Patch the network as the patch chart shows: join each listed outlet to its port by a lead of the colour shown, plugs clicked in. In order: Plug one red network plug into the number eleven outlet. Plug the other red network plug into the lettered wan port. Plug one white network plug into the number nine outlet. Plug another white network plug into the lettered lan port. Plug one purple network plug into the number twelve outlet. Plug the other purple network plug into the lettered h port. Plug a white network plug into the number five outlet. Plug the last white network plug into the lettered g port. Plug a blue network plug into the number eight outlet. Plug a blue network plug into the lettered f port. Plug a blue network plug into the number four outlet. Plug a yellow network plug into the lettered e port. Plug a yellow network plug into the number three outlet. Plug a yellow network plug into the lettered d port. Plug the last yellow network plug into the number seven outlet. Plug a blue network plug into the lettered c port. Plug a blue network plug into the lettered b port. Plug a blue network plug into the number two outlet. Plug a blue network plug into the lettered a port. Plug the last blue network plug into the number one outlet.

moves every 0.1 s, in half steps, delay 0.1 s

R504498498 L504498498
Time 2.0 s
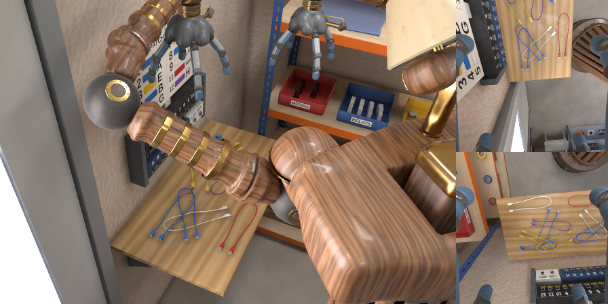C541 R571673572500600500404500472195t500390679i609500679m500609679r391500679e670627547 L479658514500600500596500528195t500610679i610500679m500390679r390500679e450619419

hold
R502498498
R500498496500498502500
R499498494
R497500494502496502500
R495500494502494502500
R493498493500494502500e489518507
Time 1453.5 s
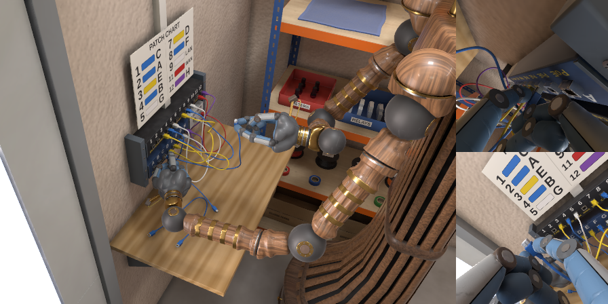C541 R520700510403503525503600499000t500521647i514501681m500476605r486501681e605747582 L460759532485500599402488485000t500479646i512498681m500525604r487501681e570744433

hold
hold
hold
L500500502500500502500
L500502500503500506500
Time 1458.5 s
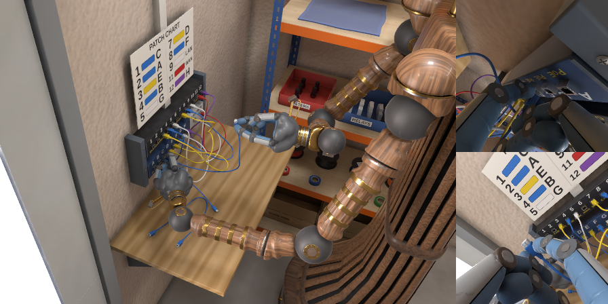C541 R520700510403503525503600499000t500521647i514501681m500476605r486501681e605747582 L458759531475499597404487475000t500479645i514507680m500525604r488499680e575747434

L500500502503500508500
hold
L500498502498498498500
L500498502498498496500
L500498502498500496500
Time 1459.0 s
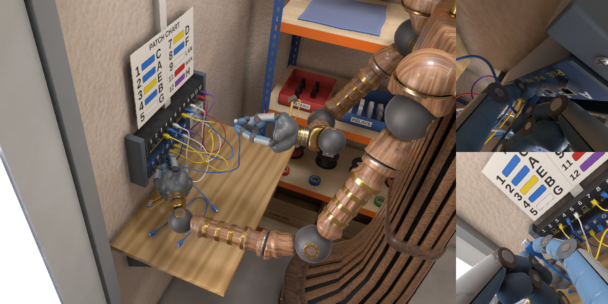C541 R520700510403503525503600499000t500521646i514501681m500476605r486501681e605747582 L458760531475498597404484475000t500479645i514507680m500525605r488499679e575748435

hold
hold
L500496502500498496500
L500496502497498494500
L500496502495500494500t500495496i495492499r502501500
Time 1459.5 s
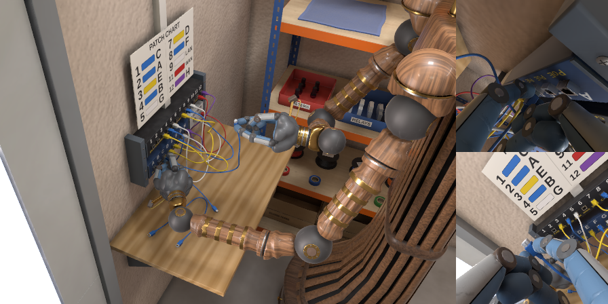C541 R520700510403503525503600499000t500521647i514501681m500476604r486501681e605747582 L458760531475499597404487475000t500479646i514507680m500525604r489499679e575747435

L500496502495500492500i491488497r503502499
L500494502495500490500t500495497i491488498r505504499
L502494504495500490500t500495495i489488496r508506497
L504494504495500490500t500494492i487491494r512508494
L504496502497500490500t500495492i486496492r515507492
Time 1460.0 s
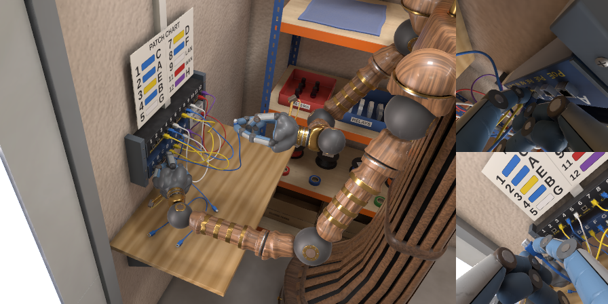C541 R520700510403503525503600499000t500521646i514501681m500476605r486501681e605747582 L458759532476505597403494476000t500479648i512495681m500524605r486500682e574746432

L502498502498500496500
L502500502500500502500
L502500502502500504500
L502500502502500504500
L502500502500500504500t500495495i501511499r506495496
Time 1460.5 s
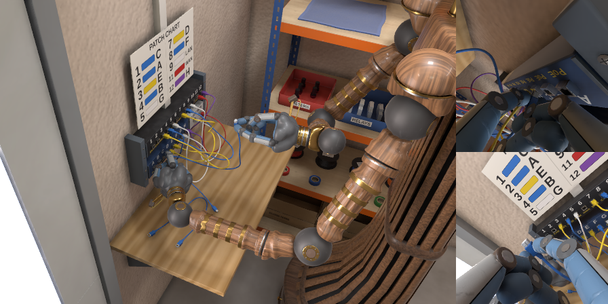C541 R520700510403503525503600499000t500521647i514501681m500476604r486501681e605747582 L458759532476506597403495476000t500479646i510493680m500525604r486503682e574746431

Li503512500r506493496
Lt500495495i505512500r507491495
Li499512497r510492493
Lt500494492i492507495r510497494
Li489502494r509503495
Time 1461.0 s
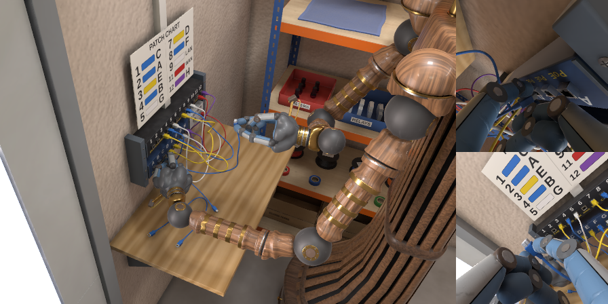C541 R520700510403503525503600499000t500521646i514501681m500476605r486501681e605747582 L458759532476505597403494476000t500479648i516508680m500524605r492493677e574746432

L504496500
Lt500495493r495512504
L502496500r494512504
Lt500495494r493512504
Lt500495495r497511502
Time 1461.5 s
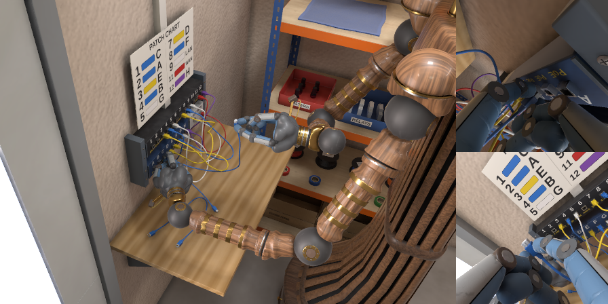C541 R520700510403503525503600499000t500521647i514501681m500476604r486501681e605747582 L458759532476505597403494476000t500479646i515509679m500525604r488501680e574746432

Lt500495495r503504499
Lt500495496r510496496
Lr511492494
Lt500494492r509494495
Lt500495492r507499496
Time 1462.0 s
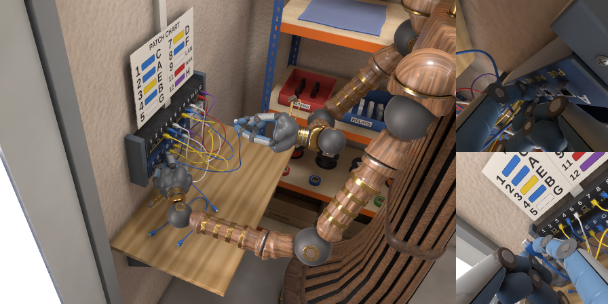C541 R520700510403503525503600499000t500521647i514501681m500476605r486501681e605747582 L458759532476505597403494476000t500479649i511507678m500524605r486505681e574746432

Lt500495492i494501497r505503497
Lt500495493
Li493500496
Lt500495494
Lt500495495i493499496r506501497
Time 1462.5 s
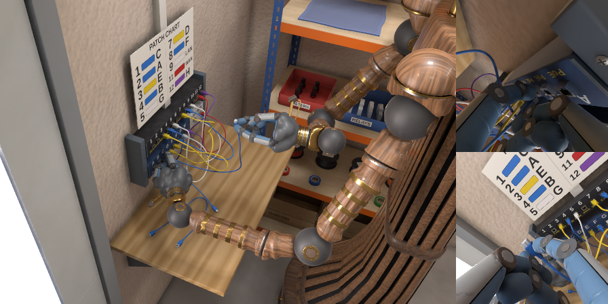C541 R520700510403503525503600499000t500521647i514501681m500476604r486501681e605747582 L458759532476505597403494476000t500479646i512507678m500525604r487505681e574746432

hold
L506496499
L508496495
L507496489
L509496483500500500500
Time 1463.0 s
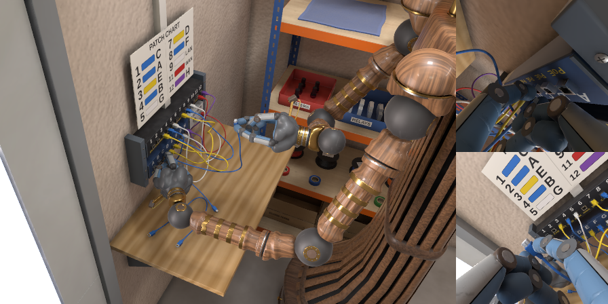C541 R520700510403503525503600499000t500521646i514501681m500476605r486501681e605747582 L458759531476505597403494476000t500479647i511506678m500524605r486505681e575746431

L508498475
L507498467
L507498461
L510498459
L516498456
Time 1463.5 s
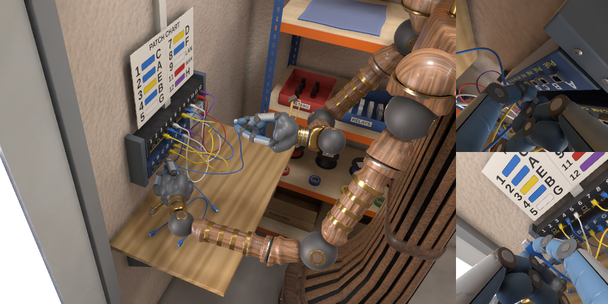C541 R520700510403503525503600499000t500521647i514501681m500476604r486501681e605747582 L460759522475505597403494476000t500479648i511506677m500524604r486505681e578746429

L522496456498500498500
L530494455
L536494457498502498500
L541496460496502496500
L543496464493504493500
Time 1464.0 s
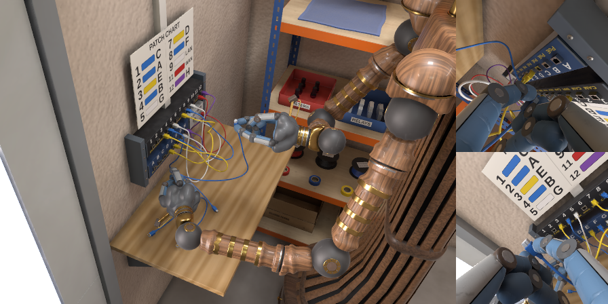C541 R520700510403503525503600499000t500521646i514501681m500476605r486501681e605747582 L467758509475507597403495475000t500479647i511506677m500524605r486505681e586749424

L541496468493504489500
L538498473492504483500e513488467
L532498479492506477500e500480460
L529498483489508471500e488474459
L525500488487508469500
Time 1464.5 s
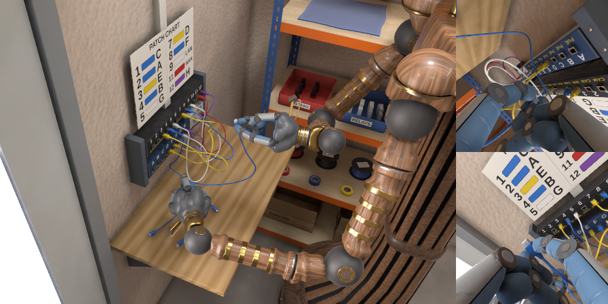C541 R520700510403503525503600499000t500521647i514501681m500476604r486501681e605747583 L477759501480518596403509478000t500479648i511506677m500524604r486505681e594748417

L523500490489508467500
L523502490489508465500
L525504490489506467500
L527506490489504467500
L529508489489502467500
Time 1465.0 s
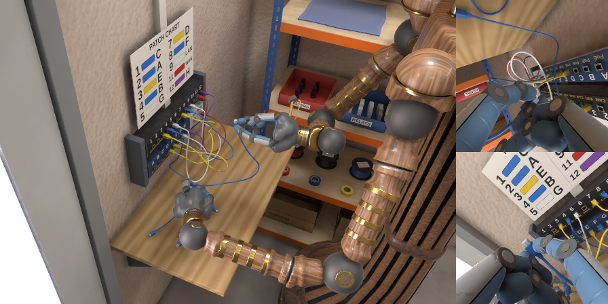C541 R520700510403503525503600499000t500521646i514501681m500476605r486501681e605747583 L483760498494532594410538481000t500479647i511506677m500524605r486506681e589740407

L532510493491502465500
L532512493491500465500
L534516493491498467500
L536518495491498467500
L536518495491498467500
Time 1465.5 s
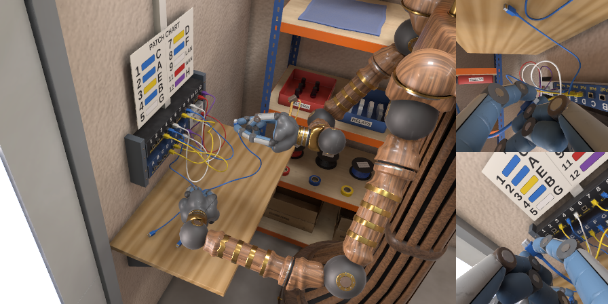C541 R520700510403503525503600499000t500521647i514501681m500476604r486501681e606747583 L492765495505540591427564476000t500479648i511506677m500524604r486506681e588735401

L534520493491498467500
L532526495491498469500e492494497
L528530498491500471500e490496501
L524538500492500475500
L520544500492500479500
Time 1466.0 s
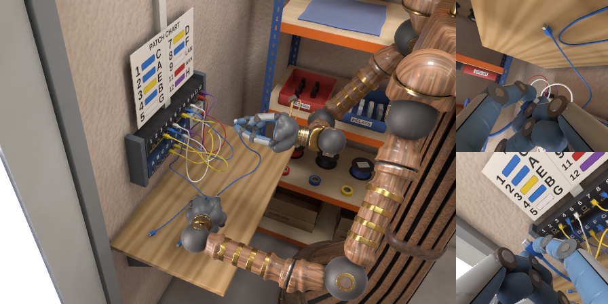C541 R520700510403503525503600499000t500521646i514501681m500476605r486501681e605747583 L500773493517544588450581469000t500479647i511506677m500524605r486506681e588733399

L518550502492502481500
L516554503492502483500
L514552505495502484500
L514548503495502484500
L512540503495500488500
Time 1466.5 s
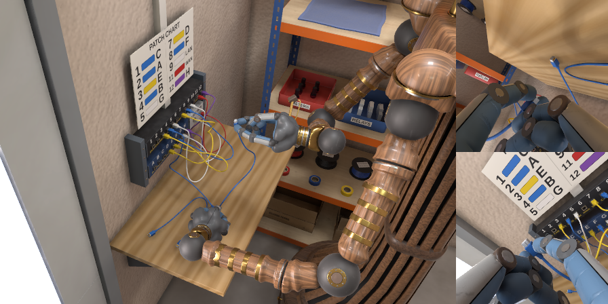C541 R520700510403503525503600499000t500521647i514501681m500476604r486501681e605747583 L505788494526545585465587465000t500479648i511506677m500524604r486506681e584733401

L510532503495500492500
L508522503495500494500
L506512501498500496500
L504504502
L502500502
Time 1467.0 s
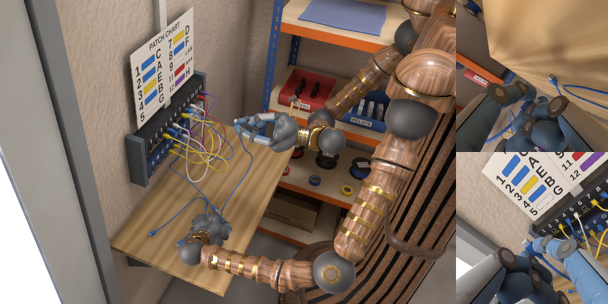C541 R520700510403503525503600499000t500521646i514501681m500476605r486501681e605747583 L506795494529546584471588462000t500479647i511506677m500524605r486506681e582734403

hold
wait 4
L502498502
hold
hold
hold
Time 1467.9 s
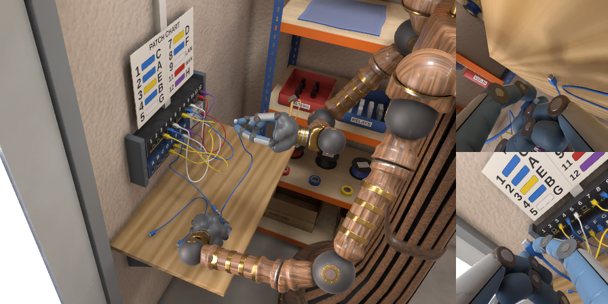C541 R520700510403503525503600499000t500521647i514501681m500475604r486501681e605747583 L506795494529546584471588462000t500479648i511506677m500524605r486506681e581734403

R500494498
R498490496
R493484493
R489480487500498502500
R484474483
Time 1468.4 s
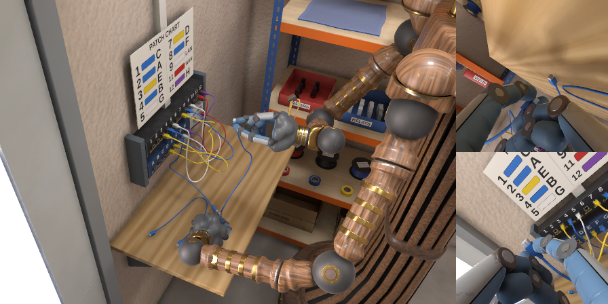C541 R518698509403503525503600499000t500521646i514501681m500476605r486501681e603746581 L506795494529546584471588462000t500479648i511506677m500524605r486506681e581734403

R482468481500498502500
R480464480
R480466478500498502500
R480466480500496502500
R482466481
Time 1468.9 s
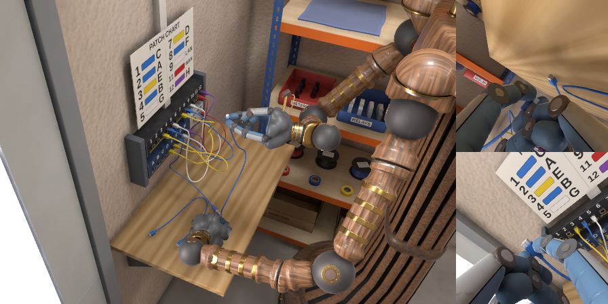C541 R512690503403502524501600500000t500521647i514501681m500475604r486501681e594739577 L506795494529546584471588462000t500479648i511506677m500524605r486506681e581734403

R484472483
R489478487500498502500
R493484491
R495486494
hold
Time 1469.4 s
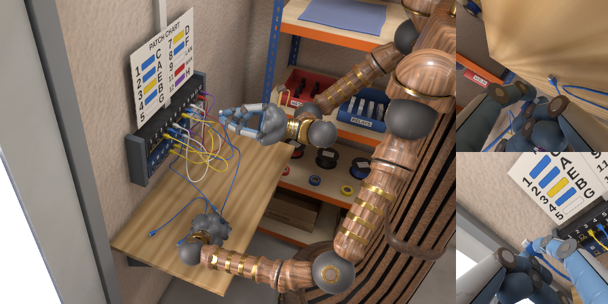C541 R507683498403501522501600500000t500521646i514501681m500476605r486501681e588734573 L506795494529546584471588462000t500479648i511506677m500524605r486506681e582734403

hold
hold
hold
L502502502498500498500
L502508502496498496500
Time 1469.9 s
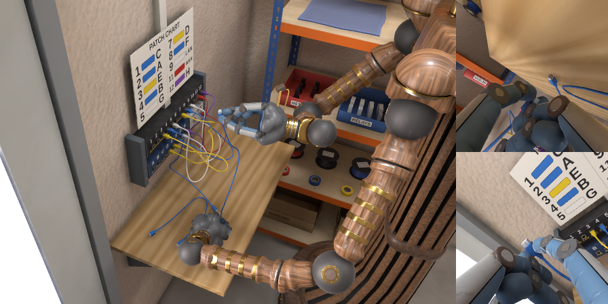C541 R507683498402501522500600500000t500521647i514501681m500476604r486501681e588733573 L506795494529546584471588462000t500479647i511506677m500524605r486506681e582734403

L502512502492496497500
L504516502488494497500e502502502
L504520502486492497500
L504520502488492495500
L502520502488494495500
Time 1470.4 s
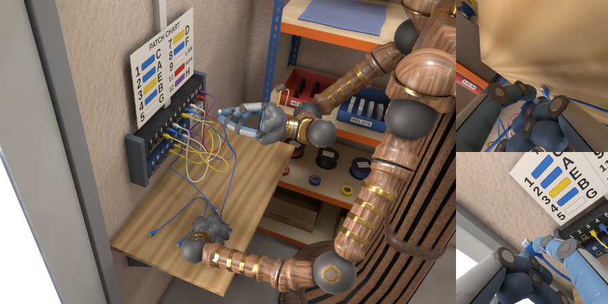C541 R507683498402501522500600500000t500521646i514501681m500476605r486501681e588733573 L506800494527552581476585453000t500479648i511506677m500524605r486506681e582734403

L502520504488494495500
L504514504490494497500
L502508500492496499500
L502502500
hold
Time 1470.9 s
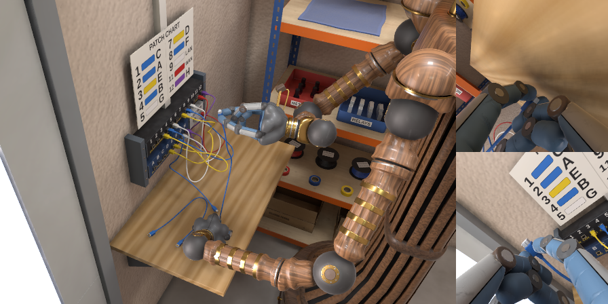C541 R507683498402501522500600500000t500521647i514501681m500476604r486501681e588733573 L506805494525559577482581444000t500479647i511506677m500524605r486506681e582733403

hold
hold
Lt500495493i508500501r492500501
hold
Lr492500501
Lt500495495i508498501r492498501
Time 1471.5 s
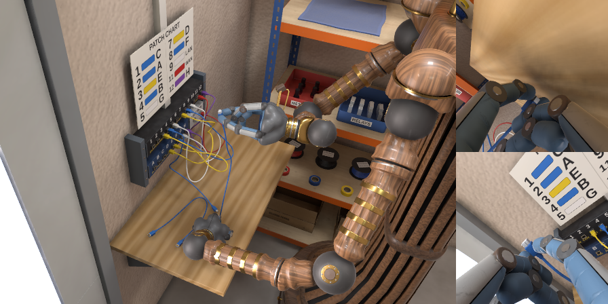C541 R507683498402501522500600500000t500521647i514501681m500476604r486501681e588733573 L506805495525559577482581444000t500479647i515506678m500525604r482506681e582733403

Li508496500r492496500
Lt500495496i508495500r492496500
Lt500495494i508496500r492497500
Lt500494492i506498501r496498499
Lt500495492i504499501r499499498
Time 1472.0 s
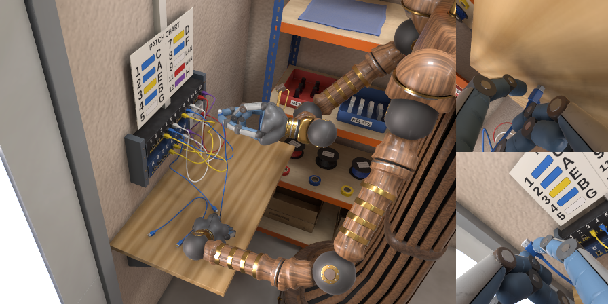C541 R507683498402501522500600500000t500521647i514501681m500476605r486501681e588733573 L506805495525559577482581444000t500479648i526501678m500524605r471502681e582733403

Lt500495492r501499498
hold
hold
L501494494
L499488488t500495495
L494480478
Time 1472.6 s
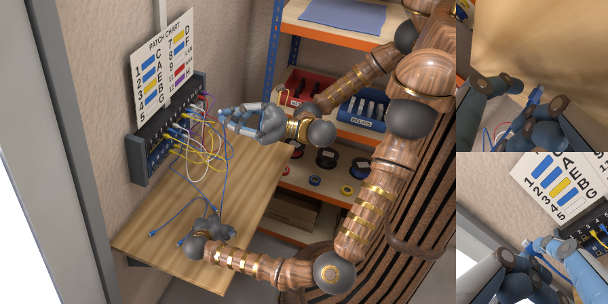C541 R507683498402501522500600500000t500521647i514501681m500476604r486501681e588733573 L506805494525559577482581444000t500479646i530501679m500525604r471500679e582733402

L494474472t500495495
L491472469t500495495
L491474469t500495496
L494478474502500500500
L497484484
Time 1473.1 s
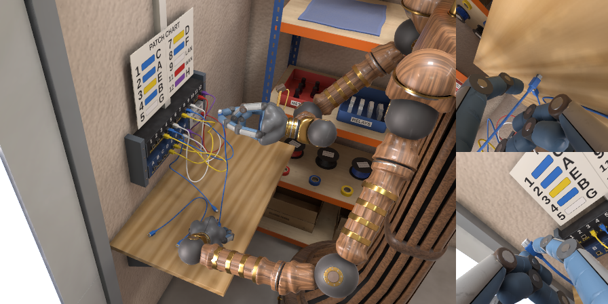C541 R507683498402500522500600500000t500521646i514501681m500476605r486501681e588733573 L503798485525559577482581444000t500480650i530501679m500525604r471500679e581729398

hold
Lt500494492
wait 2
Lt500505507
Lt500522522
Lt500512506
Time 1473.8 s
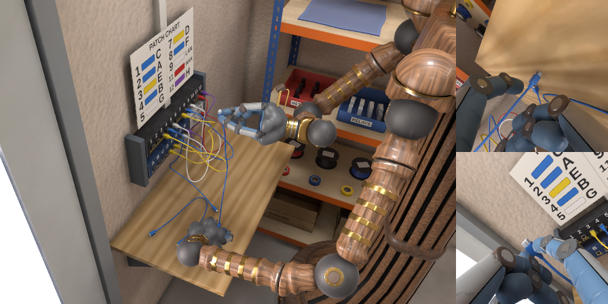C541 R507683498402501522500600500000t500521647i514501681m500475604r486501681e588733573 L503797484525558577482581445000t500480650i530501679m500525605r471500679e581728397

Lt500512505m500501506
Lt500513504
Lt500512504m500500502
Lt500512504
Lt500512504
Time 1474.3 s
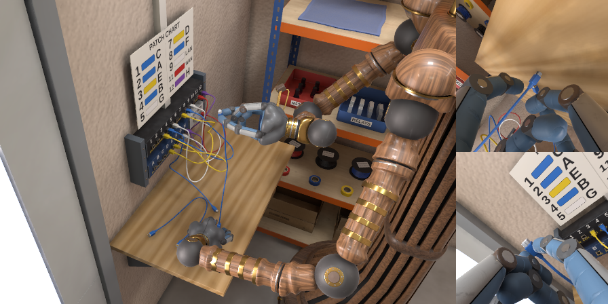C541 R507683498402501522500600500000t500521646i514501681m500476605r486501681e588733573 L503797484525558577482581445000t500504666i530501679m500526613r471500679e581728397

Lt500512503
Lt500512503
Lt500521508
Lt500526510
Lt500522508m500499509
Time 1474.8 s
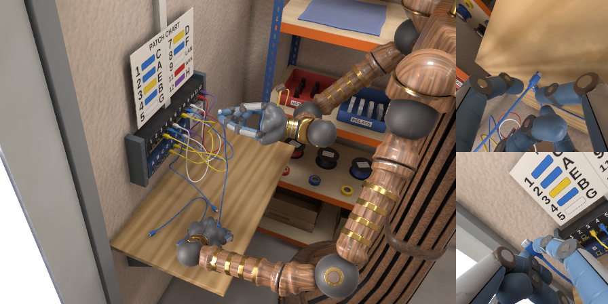C541 R507683498402501522500600500000t500521647i514501681m500475604r486501681e588733573 L503797484525558577482581445000t500523671i530501679m500526613r471500679e581728397

Lm500495514
Lm500494514
Lm500493514
Lm500492514
Lm500492514
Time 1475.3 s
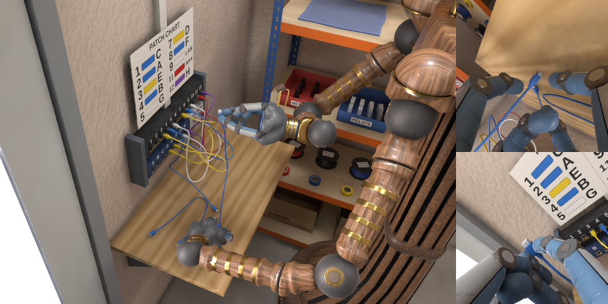C541 R507683498402501522500600500000t500521646i514501681m500476605r486501681e588733573 L503797484525558577482581445004t500544679i530501679m500521628r471500679e581728397

Lm500491513
Lm500490513
Lm500489513
Lm500489512
Lm500488512
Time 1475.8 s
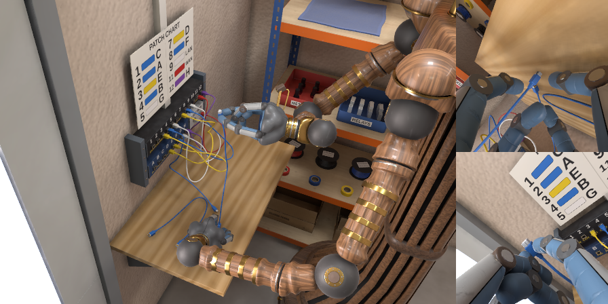C541 R507683498402501522500600500000t500521647i514501681m500475604r486501681e588733573 L503797484525558577482581445018t500545679i530501679m500507649r471500679e581728397

Lm500487511
Lm500487511
Lt500487500m500486510
Lt500489503m500485509
Lt500484499m500485509
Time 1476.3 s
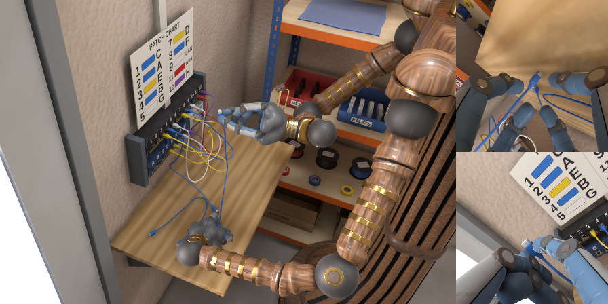C541 R507683498402501522500600500000t500521646i514501681m500476605r486501681e588733573 L503797484525558577482581445034t500542679i530501679m500489666r471500679e581728397

Lt500473487m500484508
Lt500470483m500485506
Lt500474484m500487504
Lt500480486m500488503
Lt500482487m500489502
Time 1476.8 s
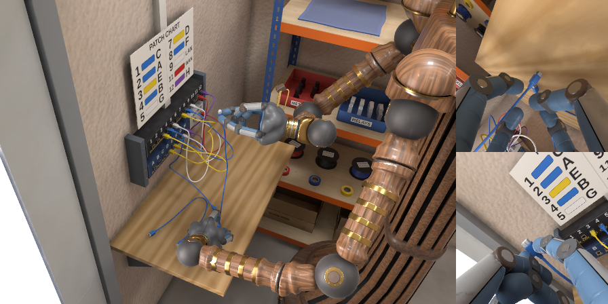C541 R507683498402501522500600500000t500521647i514501681m500475604r486501681e588733573 L503797484525558577482581445020t500508667i530501679m500468677r471500679e581728397

Lt500483487
Lt500484483
Lt500483476
Lt500485476
Lt500489482
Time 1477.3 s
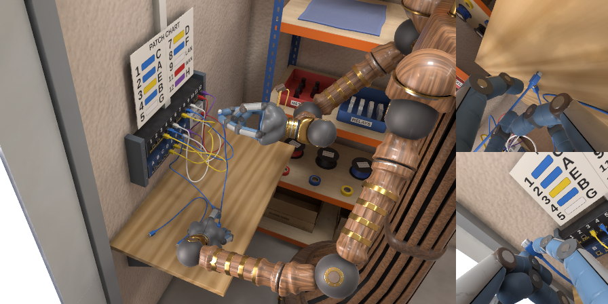C541 R507683498402501522500600500000t500521646i514501681m500476605r486501681e588733573 L503797484525558577482581445001t500477640i530501679m500456679r471500679e581728397

Lt500494490m500508501
hold
Lm500517494
Lm500517494
Lm500516493
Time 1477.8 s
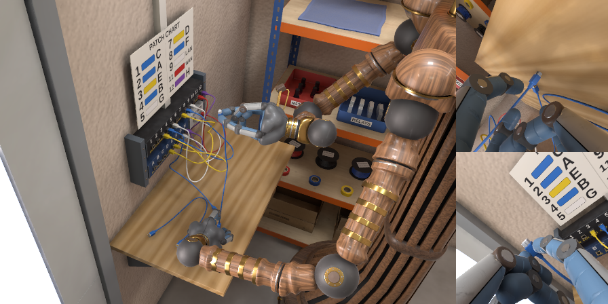C541 R507683498402501522500600500000t500521647i514501681m500475604r486501681e588733573 L503797484525558577482581445000t500465622i530501679m500464679r471500679e581728397

Lm500516492
Lm500515491
Lm500515491
Lm500514490
Lm500513489
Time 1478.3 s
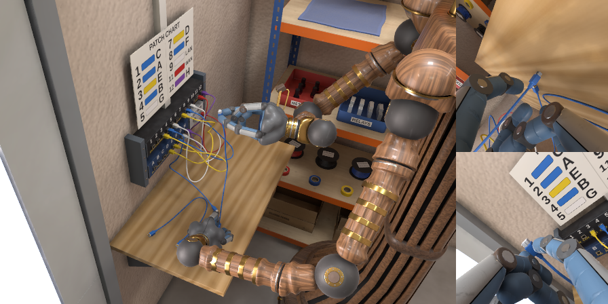C541 R507683498402501522500600500000t500521646i514501681m500476605r486501681e588733573 L503797484525558577482581445000t500465622i530501679m500489666r471500679e581728397

Lm500513489
Lm500512490
Lm500511492
Li492499500m500508499r508500500
Lm500511488
